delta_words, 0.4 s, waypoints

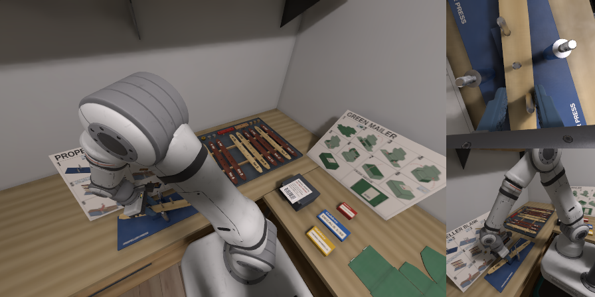R -286 604 252, 26 96 6, 22 0 -97, 33. Base. Camera 660, 0 71 70, 100 0 0

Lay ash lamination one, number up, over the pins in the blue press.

R down 11 close 32 B500500500
